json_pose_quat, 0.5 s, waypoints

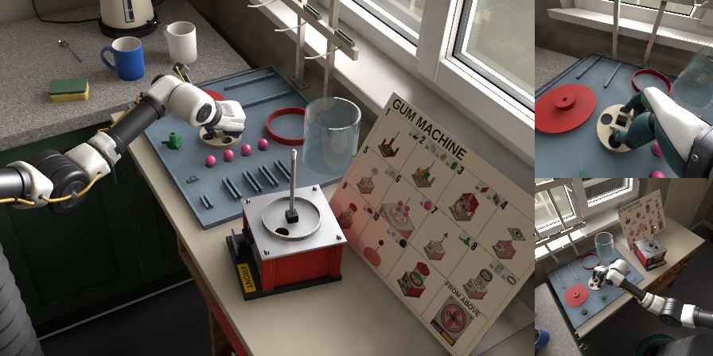R 719 -61 37, 12 46 -88, 97 -26 0, 17, tips 15 24 124, 15 69 125, 6 43 68, -10 40 61, -21 40 55. Base. Camera -37 -1048 969, 51 55 -66, 74 -68 0
{"arm": {"position": [0.719, -0.061, 0.037], "rotation": [0.148, -0.768, -0.591, -0.194], "gripper": 0.017, "thumb": [0.015, 0.024, 0.124], "index": [0.015, 0.069, 0.125], "middle": [0.006, 0.043, 0.068], "ring": [-0.010, 0.040, 0.061], "little": [-0.021, 0.040, 0.055]}, "base": [0.000, 0.000, 0.000]}

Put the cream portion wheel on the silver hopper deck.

{"arm": {"position": [0.716, -0.068, 0.054], "gripper": 0.003, "thumb": [0.017, 0.042, 0.119], "index": [0.017, 0.051, 0.120], "middle": [0.006, 0.043, 0.065], "ring": [-0.010, 0.041, 0.058], "little": [-0.021, 0.040, 0.053]}}
